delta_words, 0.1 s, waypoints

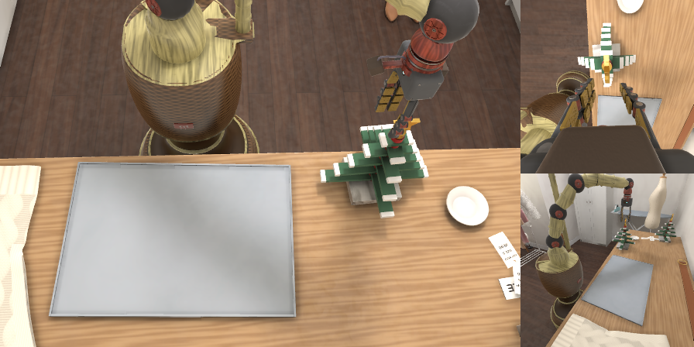R 297 764 495, 0 100 -1, 11 -1 -99, 53. Base. Camera 1080, 3 90 43, 100 -4 0

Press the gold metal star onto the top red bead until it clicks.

R left 20 up 14 away 5 tipaway 0 B500500500
